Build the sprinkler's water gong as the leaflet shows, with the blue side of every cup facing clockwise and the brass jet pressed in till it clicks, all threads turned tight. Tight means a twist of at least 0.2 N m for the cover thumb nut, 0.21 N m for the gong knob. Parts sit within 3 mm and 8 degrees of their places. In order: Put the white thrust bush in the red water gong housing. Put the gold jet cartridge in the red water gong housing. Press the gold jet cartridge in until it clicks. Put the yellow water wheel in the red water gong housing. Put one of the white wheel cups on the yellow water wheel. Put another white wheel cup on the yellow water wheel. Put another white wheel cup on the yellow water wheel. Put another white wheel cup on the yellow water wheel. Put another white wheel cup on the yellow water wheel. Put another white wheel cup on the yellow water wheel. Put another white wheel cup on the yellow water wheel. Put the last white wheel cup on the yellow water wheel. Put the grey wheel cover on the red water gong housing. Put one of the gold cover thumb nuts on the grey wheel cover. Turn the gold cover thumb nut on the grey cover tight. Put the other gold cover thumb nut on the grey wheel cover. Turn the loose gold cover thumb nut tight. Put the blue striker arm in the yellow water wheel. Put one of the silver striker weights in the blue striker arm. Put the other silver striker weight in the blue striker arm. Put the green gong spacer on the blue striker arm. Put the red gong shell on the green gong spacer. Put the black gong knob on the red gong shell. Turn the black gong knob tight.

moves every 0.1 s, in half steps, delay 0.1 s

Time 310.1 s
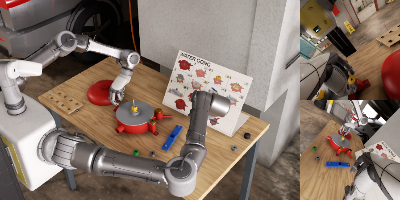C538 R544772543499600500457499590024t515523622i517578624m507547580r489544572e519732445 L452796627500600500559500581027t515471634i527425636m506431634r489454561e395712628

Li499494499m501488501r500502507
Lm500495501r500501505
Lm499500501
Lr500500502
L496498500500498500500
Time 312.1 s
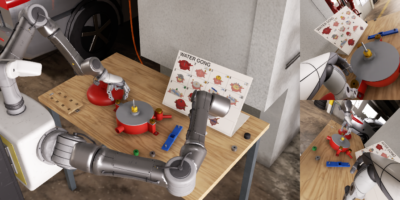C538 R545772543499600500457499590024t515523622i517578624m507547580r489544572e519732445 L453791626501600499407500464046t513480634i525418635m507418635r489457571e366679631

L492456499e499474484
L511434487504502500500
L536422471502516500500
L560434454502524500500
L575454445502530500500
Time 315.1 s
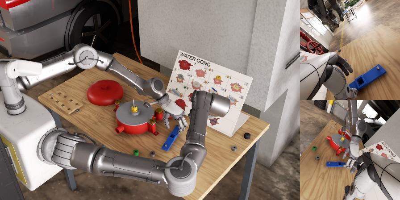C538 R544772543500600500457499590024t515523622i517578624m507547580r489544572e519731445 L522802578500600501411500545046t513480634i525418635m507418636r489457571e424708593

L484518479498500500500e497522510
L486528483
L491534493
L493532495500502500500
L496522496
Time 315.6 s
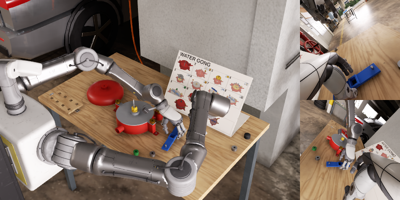C538 R544772543500600500457500590024t515523622i517578624m507547580r489544572e519731445 L520810575500600500411500545046t513480634i525418635m507418635r489457571e424713595

L496510500
hold
hold
hold
Lt500498500i500501500m500502500
Lt501494500i500505500m500505500
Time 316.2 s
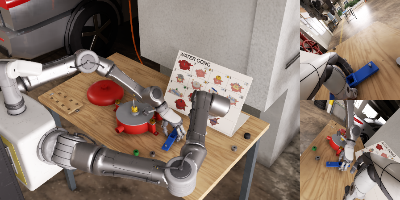C538 R544772543500600500457500590024t515523622i517578624m507547580r489544572e519731445 L519812574500600500411500546046t514480634i525418635m507418635r489457571e424715595

Lm500505500
Lt501495500i500504500m500505500
Lt501496500i500504500m500505500
Lt501496500i500504500m500505500
Lt501496500i500504500m500505500
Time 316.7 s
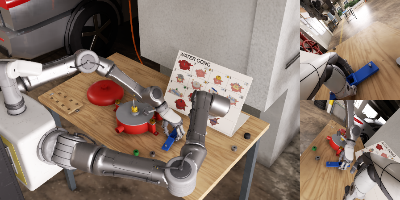C538 R544772543500600500457499590024t515523622i517578624m507547580r489544572e519731445 L520812574500600500411500546031t515473634i525425635m507426636r489457571e424715595

Lt500500499i500505500m500501500
Lt500496499i500501500m500502499
Lt501487497i500503499m500506498r500500498
Lt502480495i499506498m500509497r500500497
Lt502479494i499509497m500510496r500500497
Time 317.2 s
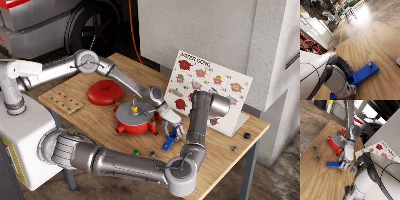C538 R544772543499600500457499590024t515523622i517578624m507547580r489544572e519731445 L520812574500600500411500546028t515471634i526427635m507428636r489456570e424715595

L498496498t502480494m499511496r500500497
L498486498t502480495r500500497
L496472500500498500500t502480495r500500497
L490452505500490500500t502480494r500500497
L485434507500480500500t502480494r500499497
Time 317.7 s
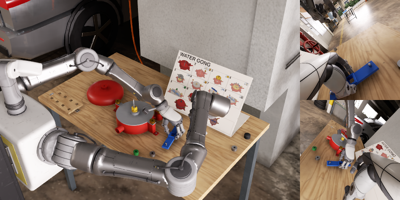C538 R545772543499600500457499590024t515523622i517578624m507547580r489544572e519731445 L519808575500600500410500544027t515471634i526428635m506428635r489456565e424713595

L471420517500468500500t502480494r500499497
L456414528500456500500t502480494
L445416537500446500500t501480494r500499498
L438424542500442500500t501480494
L432436546500440500500t501480494r500499499
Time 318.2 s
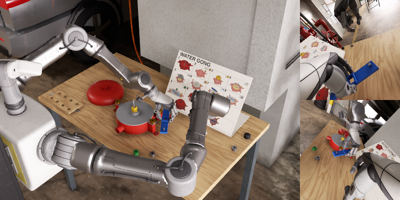C538 R544772543499600500457499590024t515523622i517578624m507547580r489544572e519731445 L510787581501600500400501507027t515471634i526428635m506428635r489455561e416686595

L430444549500438502500t501480494r500499499
L426450551500438502500t501480494
L422454553502438502500t501480494e471428446
L419462558502440502500t501480494e467444469
L415472560500444502500t501480494e465462495
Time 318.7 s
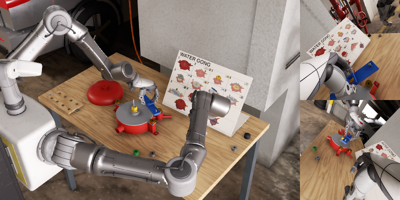C538 R545772543499600500457499590024t515523622i517578624m507547580r489544572e519732445 L491773595501600500413501451027t515471634i526428635m506428635r489454560e405662586

L419496558500454502500t501480494e465488535
L426522551502462504500t501480494e470518569
L453552532502478504500t501480494e491554583
L483570512t501480494e509578579
L498560500t501480494e515570555
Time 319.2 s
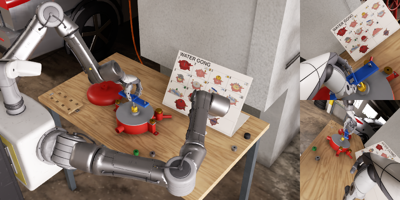C538 R544772543500600500457500590024t515523622i517578624m507547580r489544572e519732445 L474778607500600500434500425027t515471634i526428635m506428635r489454560e395661599

L500536498t501480494e511546531
L496514498t501480494
Lt501480494
Lt501480494
Lt501480494m500511496
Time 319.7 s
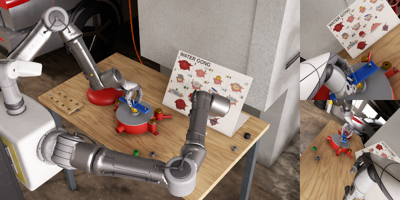C538 R544772543500600500457499590024t515523622i517578624m507547580r489544572e519732445 L474785607500600500434500425027t515471634i526428635m506428635r489454560e396671608

Lt501480494
Lt501480494
L498498498t501480494
Lt501480494
L498498498t501480494
Lt501480494
Lt501480494
Lt501480494
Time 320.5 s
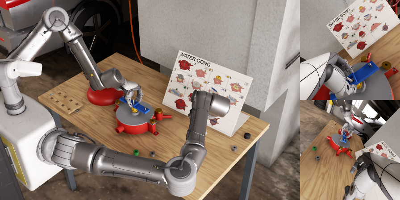C538 R544772543500600500457499590024t515523622i517578624m507547580r489544572e519732445 L474785607500600500434500425027t515471634i526428635m507428635r489454560e396671608

L496500498500502500500t501480494
L496502498502508502500t501480494e497514514
L496504498502510502500t500480494
L498504500t500480494e498520520
L498506498t500480494e498524522
L496510498t500480494e500526520
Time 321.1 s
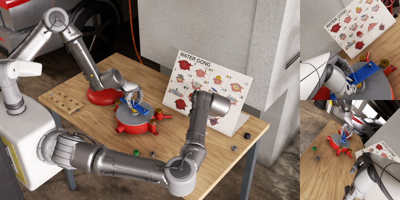C538 R544772543500600500457499590024t515523622i517578624m507547580r489544572e519731445 L474786606499600501430500429027t515471634i526428635m507428635r489454560e395674611

L496510500t500480494e501522514
Lt500480494e503512506
Lt500480494
Lt500480494
Lt500480494
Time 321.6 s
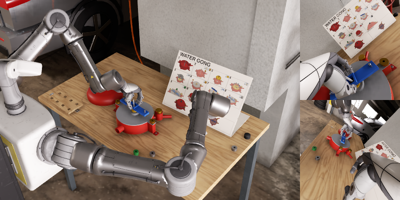C538 R544772543499600500457499590024t515523622i517578624m507547580r489544572e519732445 L474788606499600501430500429027t515471634i526428635m507428635r489454560e395678614

L496504500t500480494
L498512500t500480494
L498514500t500480494
L498512500t500480494
L496508498t500480494
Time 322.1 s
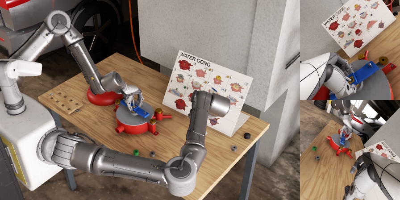C538 R545772543500600500457500590024t515523622i517578624m507547580r489544572e519732445 L474791607499600501430500429027t515471634i526428635m507428635r489454560e396680615

L496504498t500480494
Lt500480494
Lt500480494
Lt500480494
Rt500500501i500502501 Lt500480494
Rt498495507i500509508m499501511 Lt500480494
Rt496483512i502521512m498514536 Lt500480494
Rt495473509i506527508m499546550 Lt500480494
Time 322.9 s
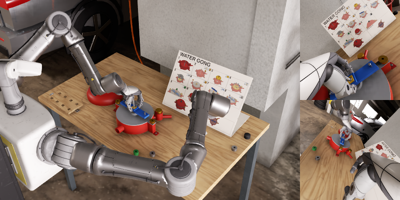C538 R544772543500600500457499590027t515521624i517582627m507547583r489544572e519732445 L474792606499600501430500429027t515471634i526428635m507428635r489454560e396681615

Rt496476504i505522502m501560539 Lt500480494
Ri506511500m502547516 Lt500480494
Rm501520502 Lt500480494
Rt500497499m500508499 Lt500480494
Lt500480494
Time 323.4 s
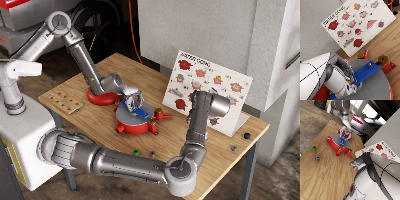C538 R544772543500600500457499590101t509492634i525612635m507608636r489544572e519732445 L474792606499600501430500429027t515471634i526428635m507428635r489454560e396681615

Rt501504501i500495501m500496500 Lt500490498i499505499m500505498
Rt501509501i500491501m500491500 Lt500500501i500501500m500501500
Rt502511500i500490500m500489500 Lt500501500i500499500m500499500
Rt502510500i500490500m500490500
Rt501509500i500491500m500490500 Lt500500499i500499500m500499500
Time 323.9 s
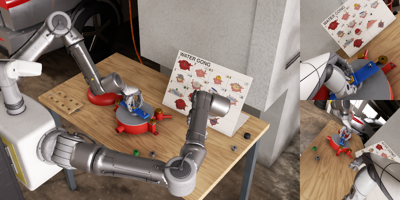C538 R544772543500600500457499590087t510499634i525602636m506603635r489544572e519732445 L474792606499600501430500429030t515473635i526427635m507427636r489454560e396681615

Rt502509500i500490500m500489500 Li500499500m500499500
Rt502510500i500490500m500489500 Lt499505500i500495500m500495500r500500501
Rt502510500i500490500m500489500 Lt499509500i500492500m500492500r500502505
Rt502510500i500490500m500495500 Lt499507500r500501506
Rt500503500i500495500m500495500 Lt500503500m500497500r500501506
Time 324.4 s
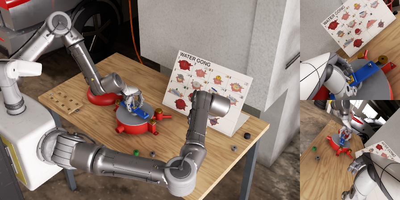C538 R544772543499600500457499590055t513514634i525586636m506585635r489544572e519732445 L474792606499600501430500429040t514477634i526421635m507421636r489454562e396681615

Rt500502500i500497500 Li500500501r500501506
Rt500499500i500498500m501500500
Rt500505499i500496499m500499499r500500499 Li500501500r500501503
Rt500501500i500499500m500499500r500499500
R508504501500504500500m500499500 L498492500
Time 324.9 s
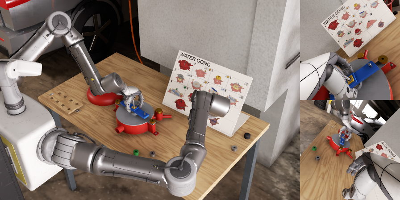C538 R544772543500600500457499590044t514520634i525579636m507581635r489544571e519732445 L474792606499600501430500429046t513481634i526419636m507418636r489456570e396681615

R529518505500510500500t500504500i500499500m500498500r500500499 L498482500
R553532509500520500500t500501500i500501500m500499500r500501500 L490464505500504500500
R572544514500532498500t500501500 L481446514500506500500e456478520
R580548517500542498500r500500501 L462440529500512500500
R582550519500548498500 L438450550500518500500
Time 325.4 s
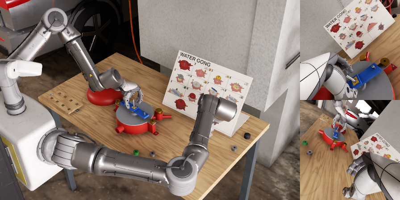C538 R556779545499600500471499596041t514522634i525579636m507579635r489544571e520735449 L473785608499600502428500430046t513481634i526419635m507418636r489457571e391677617

R584550517500552496500 L421460563498524500500e383498563
R584552517500552496500 L414470568498528500500e366522572
R584550519500548496500 L414480572498530500500e367526558
R586550516500546496500 L414484572498532500500e371522540
R577546513502538496500 L416486570498532500500e372530532
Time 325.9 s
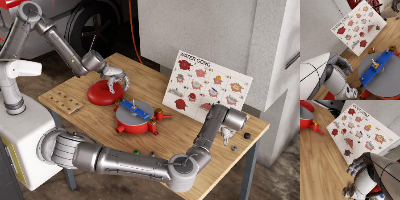C538 R579794550499600500516501599041t514522634i525580636m507579635r489544572e521743459 L453775624499600501414500449046t513481634i526419635m507418636r489457571e358677632

R561536511502526496500 L414490570500534500500e381526519
R537522509500514496500 L412490572500536500500e394514504
R514506505500506496500 L412492570498536500500e413506494
L416494570500534500500e431498488
L420494570502532500500e443508491
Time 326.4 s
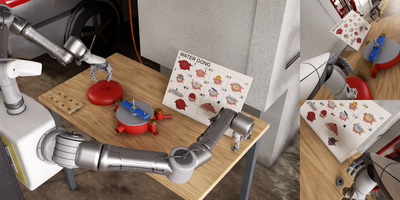C538 R593803553500600500536500593041t514522634i525580636m507579635r489544572e521747470 L430772644500600500402500479046t513481634i526419635m507418636r489457571e325682635

L422496565500532502500e442532499
L420498566500532502500e444548505
L416498568500530502500
L414498568500526502500
L421498561498522502500
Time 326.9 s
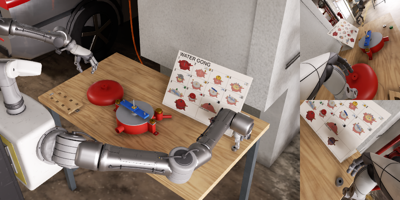C538 R594803553500600500536500593041t514522634i525580636m507579635r489544572e521747470 L408772663501600500400501508046t513481634i526419635m507418636r489457571e307690634

L436498550498518504500
L455500536500512504500
L479500516
L494500503500502502500
hold
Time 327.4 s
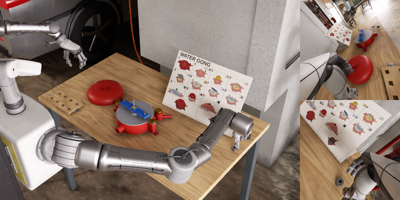C538 R593803553501600500536500593041t514522634i525580636m507579635r489544572e521747470 L393772675501600500402501521046t513481634i526419635m507418636r489457571e301696634

hold
hold
hold
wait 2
R488508501 L500498496
R480518504500500502500
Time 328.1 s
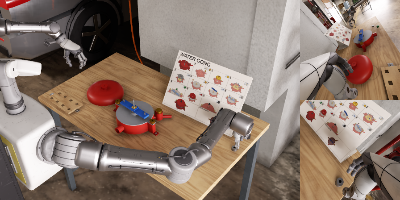C538 R593803553501600500537500593041t514522634i525580636m507579635r489544572e521747470 L393772675500600500402500521046t513481634i526419635m507418636r489457571e302696634

R482528504
R490534503
R494530501
R498520498
R498508498
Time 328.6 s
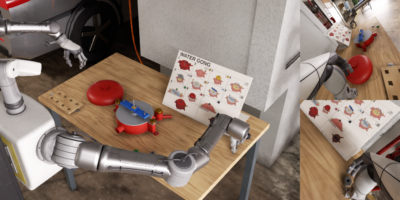C538 R590811554499600500536500593041t514522634i525580636m507579635r489544572e520751470 L393772675500600500402500521046t513481634i526419635m507418636r489457571e302696634

R498500498
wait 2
Rt500501500i500497500m500499500
Rt501504500i500494500m500495500
Ri500494500
Rt501504500i500494499m500495500
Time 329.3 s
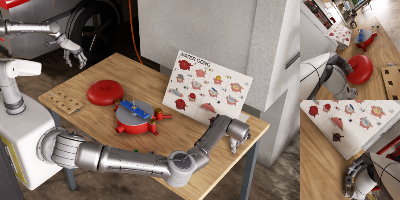C538 R590812554500600500536500593035t514524634i525576636m507576635r489544572e520752470 L393772675500600500402500521046t513481634i526419635m507418636r489457571e302696634

R498498498t501503500i500494499m500495500
Rt501503500i500495500m500495500
Rt501503500m500495500
Rt501503500i500496500m500495500
Rt501504500i500495500m500495500
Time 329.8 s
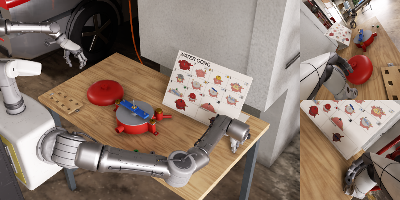C538 R590812554500600500536500593023t515529634i525568635m507568635r489544572e520752470 L393772675500600500402500521046t513481634i526419635m507418636r489457571e302696634

Ri500495500m500495500
Rt500499500i500501500m500495500
Rt500504499i500498499m500499499r500500499
Rt501509498i499496498m500499498r500500497
Rt501507499i500497499m500500499
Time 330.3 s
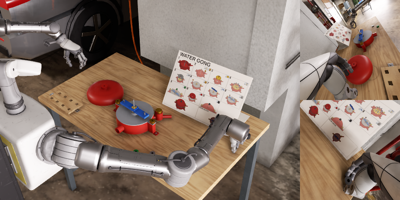C538 R590812554500600500536500593019t515529634i526566635m507565635r489544571e520752470 L393772675500600500402500521046t513481634i526419635m507418636r489457571e302696634

R498496498r500500497
R498486498m500498499r500500497
R496472500i499496499r500500497
R482452504r500501497
R465438511m500498500
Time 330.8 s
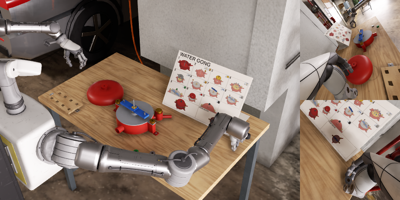C538 R590808554500600500536500593018t515531634i526566635m507565635r489544566e520751469 L393772675500600500402500521046t513481634i526419635m507418636r489457571e302696634

R442434521t501506499
R420438529t501507498r500501499e501476470
R409450532t501508498m500497499r500501498e502478476 Le510496503
R405458535t501507498i499495499
R401464537t501507499
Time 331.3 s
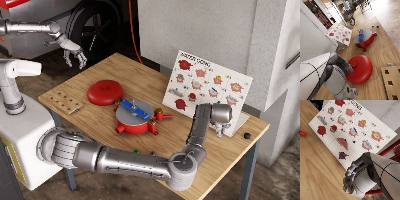C538 R571793561500600500537500593018t515531634i526566635m507565635r489546563e521744460 L393772674500600500402500521046t513481634i526419635m507418636r489457571e302695634

R399470537t501507499r500500499
R399474539
R399476539
R399478537
R399480537
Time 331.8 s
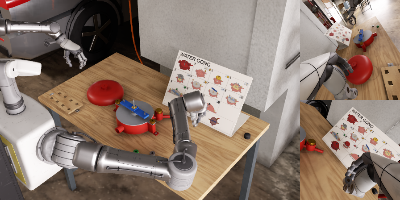C538 R544785572500600500537500593018t515531634i526566636m507565635r489546562e521744460 L393772675500600500402500521046t513481634i526419635m507418636r489457571e302695634

R399482537
R399484537500500500500
R397486539e501510552
R397488539
R397490537
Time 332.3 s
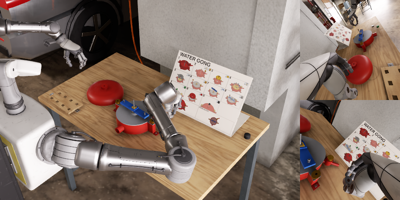C538 R516781583501600500537500593018t515531634i526566636m507565635r489546562e521747471 L393772675500600500402500521046t513481634i526419635m507418636r489457571e302695634

R399492537
R403498537
R413504532
R436508522
R459510512
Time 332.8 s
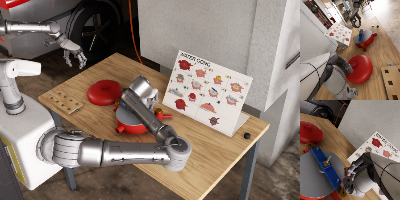C538 R490781593500600500537500593018t515531634i526566636m507565635r489546562e518752489 L393772675500600500402500521046t513481634i526419635m507418636r489457571e302695634

R482508504
hold
hold
hold
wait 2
R502498496
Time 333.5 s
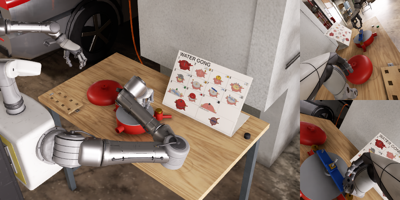C538 R487783594500600500537500593018t515531634i526566636m507565635r489546562e517754493 L393772675500600500402500521046t513481634i526419635m507418636r489457571e302695634

R504498496
R502498496
hold
hold
R500506498
R500514498500500502500
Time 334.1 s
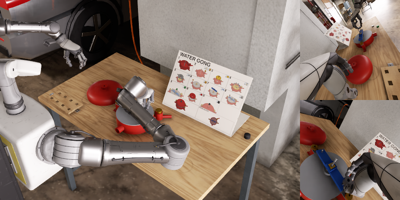C538 R487783594500600500537500593018t515531634i526566636m507565635r489546562e517754492 L393772675500600500402500521046t513481634i526419635m507418636r489457571e302695634

R502522498
R502526498
R500524498
R500518496
hold
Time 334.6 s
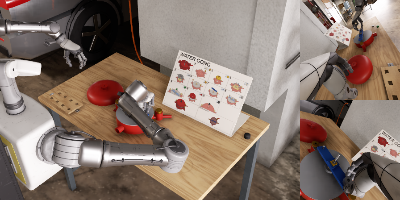C538 R487789594499600500537501593018t515531634i526566636m507565635r489546562e516758491 L393772675500600500402500521046t513481634i526419635m507418636r489457571e302695634

R500500498
hold
hold
Rt501506498i499497499m500498499
Rt500502500i500499500m500499500
Rt500499500i500501500m500501500
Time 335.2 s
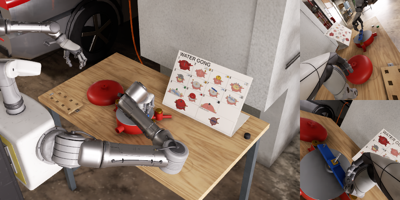C538 R487790594499600500537501593018t515531634i526566636m507565635r489546562e515759491 L393772675500600500402500521046t513481634i526419635m507418636r489457571e302695634

hold
Rt500499500i500501500m500501500
Ri500501500m500501500
Rt500497500i500504500m500503500
Rt499495500i500509500m500509500r500499503
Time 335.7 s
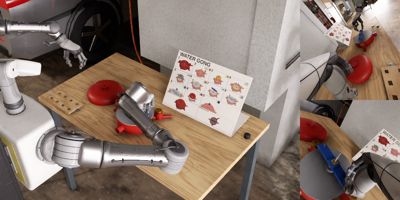C538 R487790594499600500537501593021t515529635i526567636m507566636r489546562e515759491 L393772675500600500402500521046t513481634i526419635m507418636r489457571e302695634

Rt499492500i500511500m500511500r500499505
Ri500509500m500510500r500499506
Rt500497500r500499505
Rt500500499r500499504
hold
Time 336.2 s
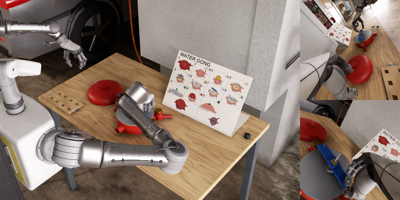C538 R487790594499600500537501593042t514521635i526580636m507579636r489544568e515759491 L393772675500600500402500521046t513481634i526419635m507418636r489457571e302695634

hold
Rr500500501
R500488496
R499476494500498500500
R503458488500492500500
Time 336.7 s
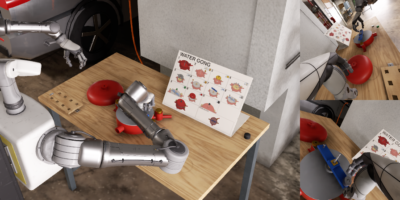C538 R487788594499600500537501593042t514522634i526580636m507580636r489543571e516759491 L393772675500600500402500521046t513481634i526419635m507418636r489457571e302695634

R506450473500482500500
R513472443500466500500e522462430
R520502414500450500500
R524524405500442500500
R522538412500440502500
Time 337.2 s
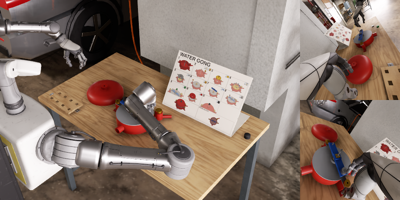C538 R491783580500600499507500600042t514522634i526580636m507580636r489543571e520750477 L393772675500600500402500521046t513481634i526419635m507418636r489457571e302695634

R521546418500438502500
R521550420500438500500 L498500500
R521554418500440500500
R521556420500446502500
R518548432500458502500
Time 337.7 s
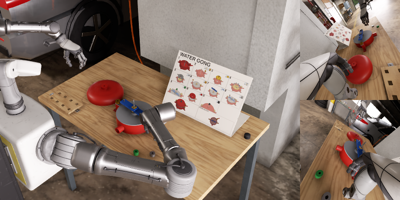C538 R496796558501600500452500588042t514522634i526580636m507580636r489543571e519742452 L393772675500600500402500521046t513481634i526419635m507418636r489457571e302695634

R511538449498472500500
R505522471498488500500
R501508490
hold
hold
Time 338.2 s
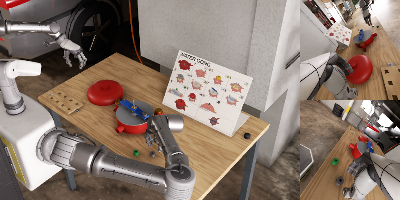C538 R499803550500600500438500579042t514522634i526580636m507580636r489543571e518741445 L393772675500600500402500521046t513481634i526419635m507418636r489457571e302695634

hold
hold
R498498498
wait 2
R489508493500498500500
R481518490
R483528489
R491534493
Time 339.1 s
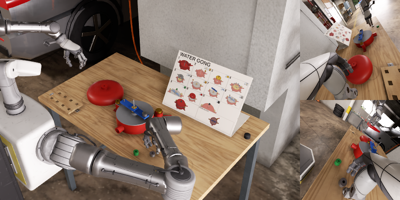C538 R496806548500600500437500578042t514522634i526580636m507580636r489543571e518742444 L393772675500600500402500521046t513481634i526419635m507418636r489457571e302695634

R496530496
R498520498
R500508498
hold
Ri500499500
